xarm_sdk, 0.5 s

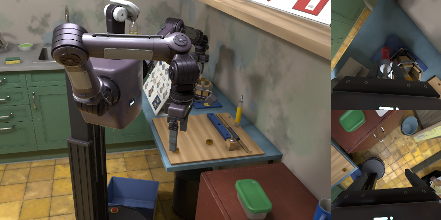R 405 -311 344, 0 0 -100, 0 -100 0, 110. L 242 814 150, 0 0 -100, 93 -37 0, 36. Base. Camera 586 -1090 842, -25 85 -46, 95 30 5
right.set_servo_cartesian([405.4, -311.3, 343.8, 180.0, 0.1, 0.0])
right.set_gripper_position(850)
left.set_servo_cartesian([241.9, 813.8, 150.3, -180.0, 0.1, 68.1])
left.set_gripper_position(281)
base.move(0.0, 0.0, 0.0)

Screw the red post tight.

right.set_servo_cartesian([405.5, -311.2, 343.8, 180.0, 0.0, 0.0])
left.set_servo_cartesian([241.4, 814.0, 150.2, -180.0, 0.2, 131.2])
